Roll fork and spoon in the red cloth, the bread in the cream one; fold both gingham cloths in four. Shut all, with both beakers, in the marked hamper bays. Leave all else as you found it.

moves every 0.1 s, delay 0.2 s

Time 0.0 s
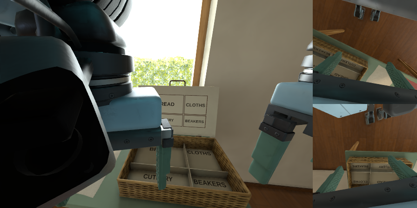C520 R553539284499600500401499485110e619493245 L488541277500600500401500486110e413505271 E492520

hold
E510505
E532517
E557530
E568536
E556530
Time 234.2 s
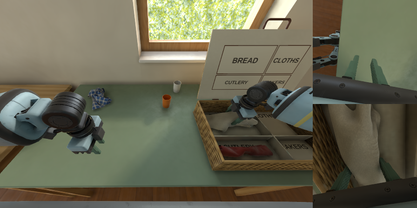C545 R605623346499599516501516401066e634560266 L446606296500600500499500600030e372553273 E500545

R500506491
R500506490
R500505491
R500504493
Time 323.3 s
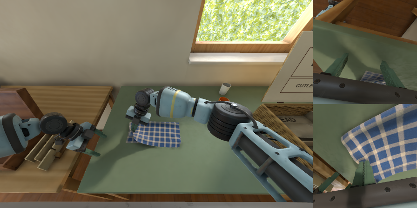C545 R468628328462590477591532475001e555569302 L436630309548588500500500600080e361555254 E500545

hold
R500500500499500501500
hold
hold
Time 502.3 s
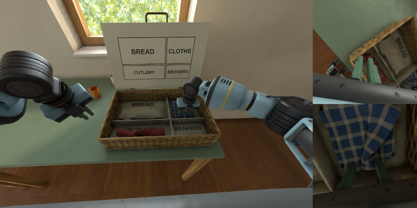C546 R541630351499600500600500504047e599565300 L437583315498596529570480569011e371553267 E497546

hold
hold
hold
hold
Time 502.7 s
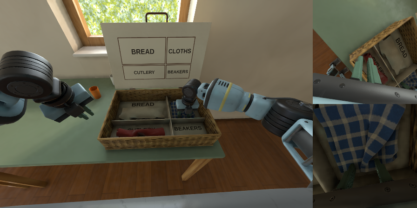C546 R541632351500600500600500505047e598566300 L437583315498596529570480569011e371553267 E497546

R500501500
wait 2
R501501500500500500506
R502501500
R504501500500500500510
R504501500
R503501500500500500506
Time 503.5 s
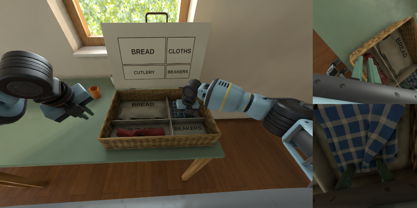C546 R541633351500600500600500505058e598566300 L437583315498596529570480569011e371553267 E497546

R503501500
R504501500500500500506
R504500500
R503500501500500500505
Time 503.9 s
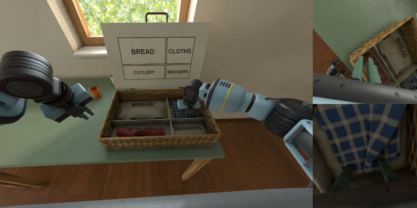C546 R543633351500600500600499505069e600566299 L437583315498596529570480569011e371553267 E497546

R503501501
R503501500500501501506
R504500500
R504501500500500500505
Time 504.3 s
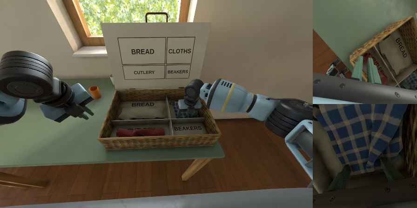C546 R544633351500600500600500505080e600566299 L437583315498596529570480569011e371553267 E497546

R503501500
R503501500500500500506
R503500500
R503500500
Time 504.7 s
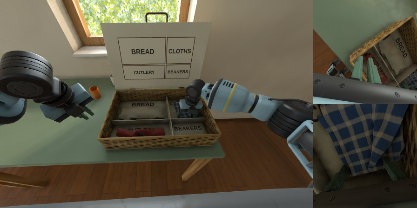C546 R546633351500600500600500504091e601566298 L437583315498596529570480569011e371553267 E497546

hold
hold
hold
hold
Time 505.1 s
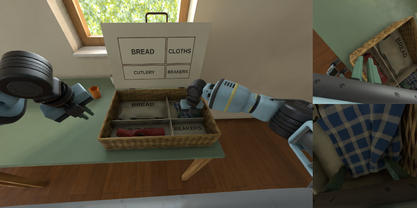C546 R547633351500600500600500504091e602566298 L437583315498596529570480569011e371553267 E497546

R499501500500500500495
R498501500
R497501500500500500494
R496501500
R496501500500500500495
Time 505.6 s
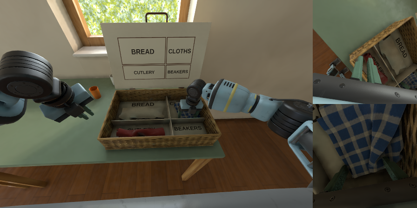C546 R546633351500600500600500504081e602566298 L437583315498596529570480569011e371553267 E497546

R496501500
R497501500500500501494
R497501500
R497501500500500500494
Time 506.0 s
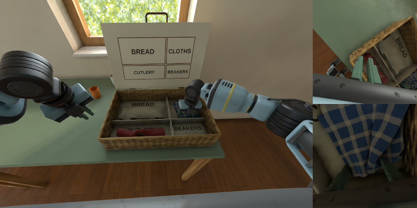C546 R545633351501600500600499504070e601566299 L437583315498596529570480569011e371553267 E497546

R496501500
R496501500500500500495
R497501500
R497501500500500501494
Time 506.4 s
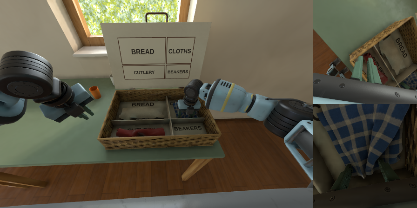C546 R543633351501600500600499504059e600566299 L437583315498596529570480569011e371553267 E497546

R497501500
R496501500500500501495
R496501500
R497501500500500500497
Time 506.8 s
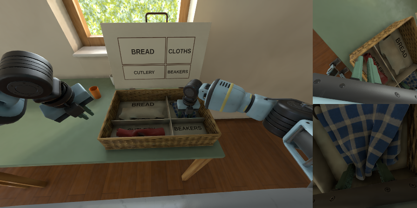C546 R542633351500600500600500504053e599566299 L437583315498596529570480569011e371553267 E497546

hold
hold
hold
R500498500
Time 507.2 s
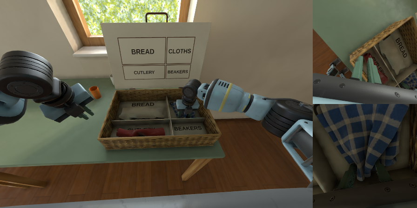C546 R541633351501600500600499504045e598567300 L437583315498596529570480569011e371553267 E497546

R499494500
R499489501500499501503
R500485501500499501490
R498484500500500500466
R495485499500500500500
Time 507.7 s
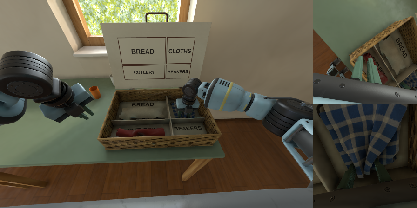C546 R541630351500600500600500505047e599566300 L437583315498596529570480569011e371553267 E497546

R492487500
R492488500500500500486
R491491499
R490496498
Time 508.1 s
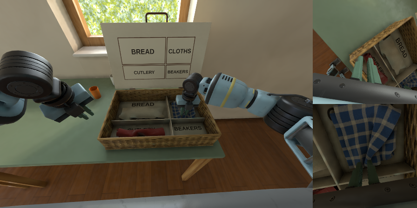C546 R539624351500600500600500505013e598563300 L437583315498596529570480569011e371553267 E497546

R490500498
R491502498
hold
hold
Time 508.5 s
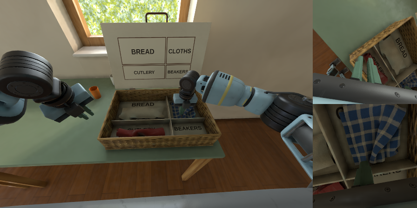C546 R536622350500600500600500505000e596562301 L437583315498596529570480569011e371553267 E497546

hold
R500504500
R500507500
R501511501
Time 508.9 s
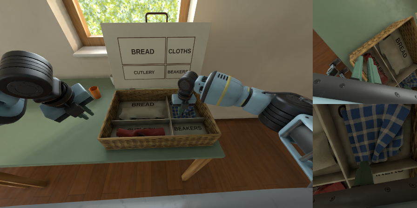C546 R534622350500600500600500505000e595563302 L437583315498596529570480569011e371553267 E497546

R501513501
R501515500
R502514500e499503499
R506511500
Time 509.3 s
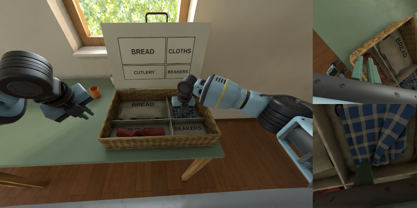C546 R534627350500600500600500505000e595565301 L437583315498596529570480569011e371553267 E497546

R508507500
R512505500
R514501501
R514500501
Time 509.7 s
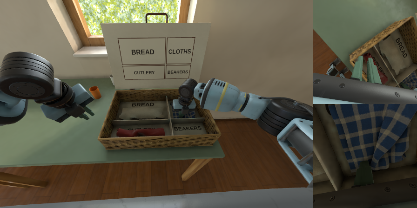C546 R537632350500600500600500505000e596567301 L437584316498596529570480569011e371553267 E497546

R514500501
R514500501
R514499500
R514499500
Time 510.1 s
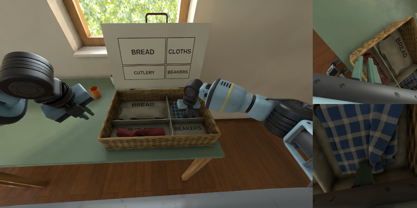C546 R543632351500600500600500505000e600567299 L437584316498596529570480569011e371553267 E497546

R514499501
R515499501
R514499501
R514499501
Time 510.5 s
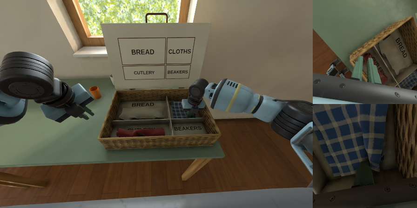C546 R549632351500600500600500505000e604566297 L437584316498596529570480569011e371553267 E497546

R514498501
R511495501
R510492502
R508488503
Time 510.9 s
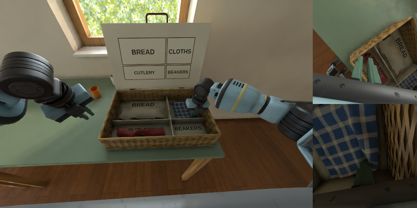C546 R554631351500600500600500505000e607566295 L437584316498596529570480569011e371553267 E497546

R505485503
R498486502
R495487503e497492504
R494487503e496490505
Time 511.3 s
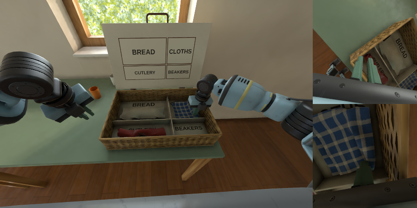C546 R557626352500600500600500505000e609564295 L437584316498596529570480569011e371553267 E497546

R494487503
R494487503
R495488503
R496490503
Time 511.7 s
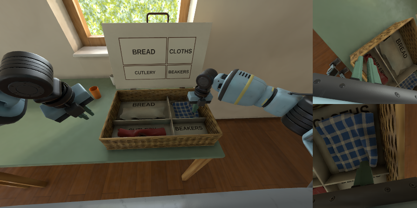C546 R554620354500600500600500505000e607560296 L437584316498596529570480569011e371553267 E497546

R496492502
hold
R499499500
R500500500
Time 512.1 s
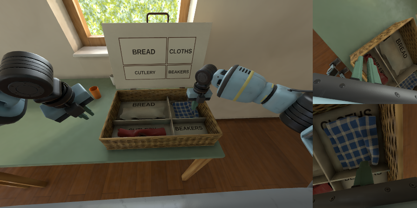C546 R553617354500600500600500505000e606558297 L437584316498596529570480569011e371553267 E497546

hold
R500498500500500500530
R499491497500502500500
R498481494501504500500
R496470491502507500500
R495463489503509500500
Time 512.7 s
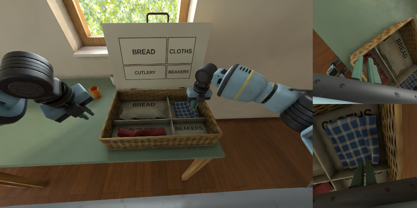C546 R552615354500600500600500504013e606558297 L437584316498596529570480569011e371553267 E497546

R495466485503510500500
R496472481504511501500
R497478477504513501500
R498482474504514501500e515491490
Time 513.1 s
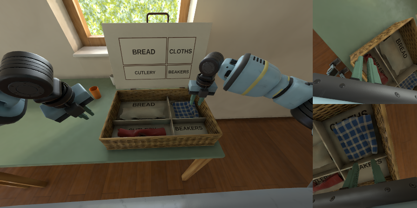C546 R550601349500600505600501491030e609552296 L437584316498596529570480569011e371553267 E497546

R498485473505514502500e515492489
R498485473505513502500e514493489
R499485474505513502500
R499487473504514502500
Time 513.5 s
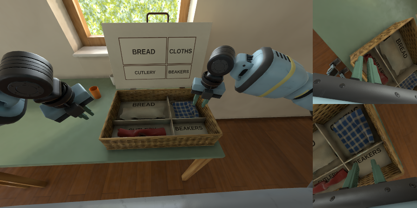C546 R549592338499599512596504472030e616549292 L437584316498596529570480569011e371553267 E497546

R498489472504514502500
R496490471503514503500
R496492470503514503500
R496495470502514503500
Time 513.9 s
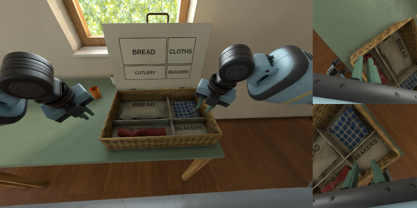C546 R549587327499598520588510454030e620547288 L437584316498596529570480569011e371553267 E497546

R497496475502511502500
R498497482501508502500
R499499490500505501500
hold
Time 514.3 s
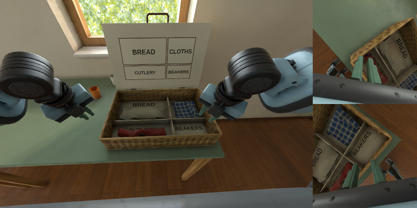C546 R547584314499597524577516438030e622546286 L437584316498596529570480569011e371553267 E497546

hold
hold
E493498
E473491
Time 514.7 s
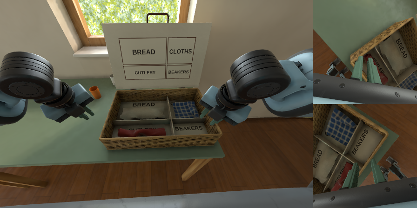C546 R547584312499597524574517435030e622546286 L437584316498596529570480569011e371553267 E497546

E444482
E411470
E382461
E360453
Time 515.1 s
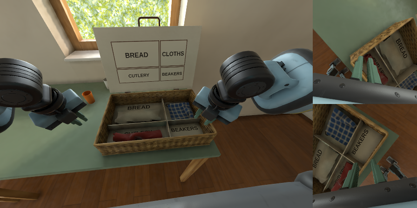C544 R539584316497597524580517442030e617546297 L429584309496596529563480575011e368554254 E492544

E348449
E345448
E354451
E372457
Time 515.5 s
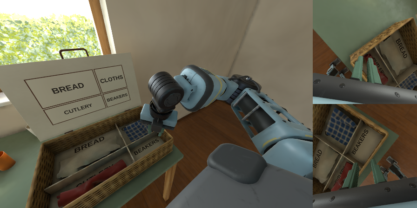C534 R491587322485597519598517492030e567549347 L400587259481596523514480597011e377557181 E460533

E401467
E435478
hold
hold
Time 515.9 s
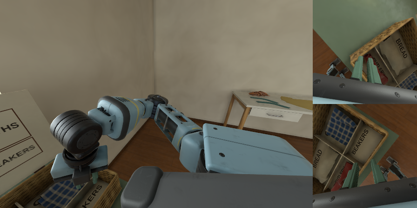C522 R443591302477597507587517547030e494553364 L402591199472596509459480589011e426560121 E427522

hold
hold
hold
hold
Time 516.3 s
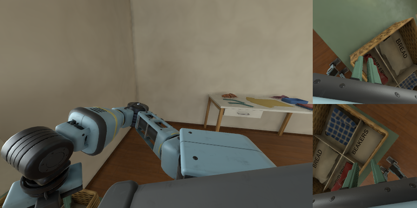C520 R436591294476597505580517557030e478553362 L407592188471596505449480584011e439561113 E420520

hold
E507502
E527506
E555513
E587520
E615526
E638531
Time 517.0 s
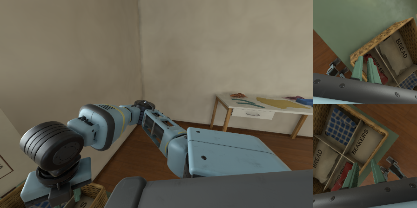C521 R442591300477597507585517549030e490553363 L403591197472596508457480588011e428561119 E426521

E654535
E660536
E658536
E648533
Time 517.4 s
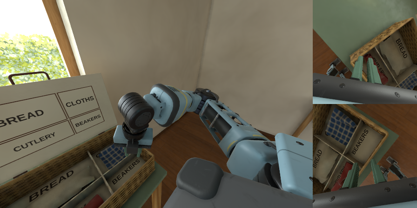C528 R486589321484597518599517498030e560551350 L399589253480596521509480598011e380558173 E457528

E629529
E602523
E571516
hold
